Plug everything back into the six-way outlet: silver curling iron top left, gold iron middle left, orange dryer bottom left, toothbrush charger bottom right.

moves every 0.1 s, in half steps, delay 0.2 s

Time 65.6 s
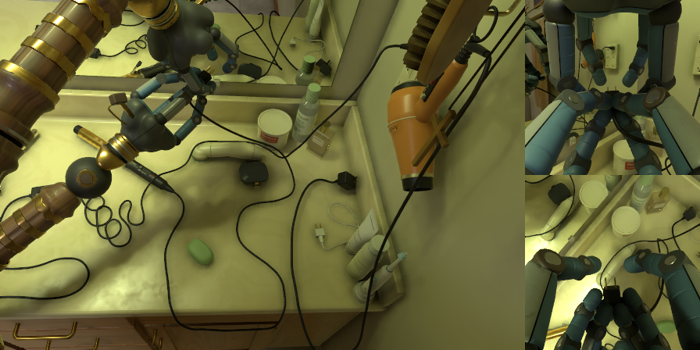C554 R486631409538587533502534406048t500467679i534500679m500534679r466500679e424594290 L479637402567472569534429438003t500512676i511499677m500489676r488501677e359671280

R502482498
R504460500
R510442495
R521434484
R539452465500500498500e498482504
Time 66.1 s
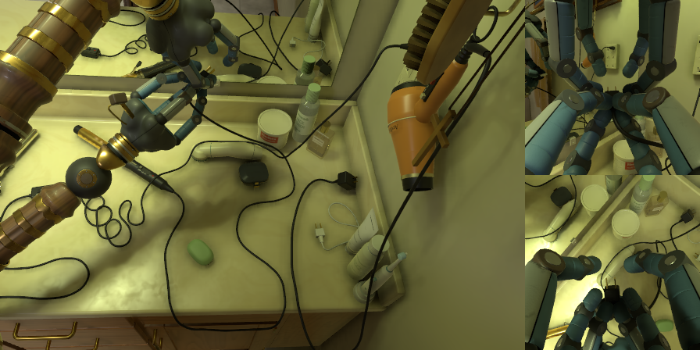C554 R486626409538586533502535406048t500466679i534500679m500534679r466500679e424592290 L479637402567472569534429438003t500512676i511499677m500489676r488501677e359671280

R558486443498498496500t500499500i501500500m500501500e491508491
R569512430498498494500t500493500i507500500m500506500r494500500e491528485
R572520426498498494500t500489500i511500500m500510500r490500500 Le498496506
R570524426498498494500 L516492495500506502500
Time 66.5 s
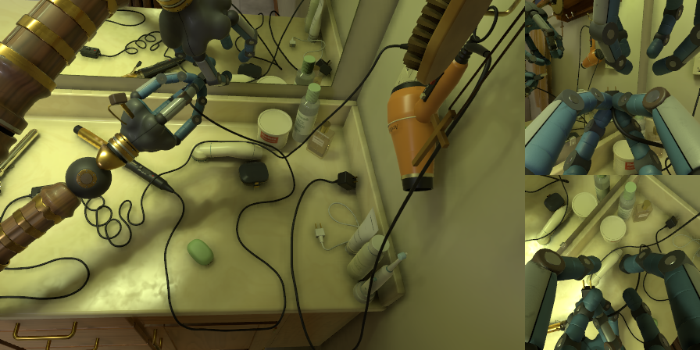C554 R496619401539586533504534406049t500466679i534500678m500535679r466500679e422589290 L479637401567472569534429438003t500512676i511499677m500489676r488501677e359672280

R570528426496500494500m500506500 L537482489498514504500
R570528426496500494500 L559472485498520506500
R568530426498500494500e503538488 L582466477499528508500t500486491i477501484m500522485r523499484
R566532427498500494500e503536486 L592458477497532510500e522466575
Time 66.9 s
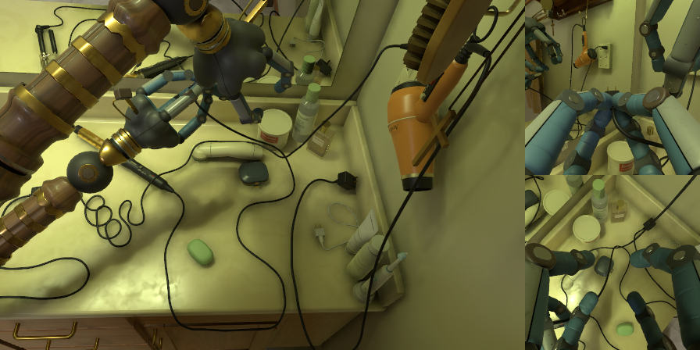C554 R511624385542585532507532405069t500456679i544500679m500544679r456500679e421598286 L484635400572474564531429436003t500512676i511499677m500489676r488501677e359671282

R562536427498498494500e507540487 L594456477497532512500t500484489i474501481m500525482r526499481e523458582
R564538427497498492500e509546487 L596458474497532512500t500481488i471501479m500528480r529499479e510438604
R564538427497500492500 L594456477497532512500t500480487i470501477m500529478r531499477e511422612
R561542429495500492500 L596458476497534512500e528422602
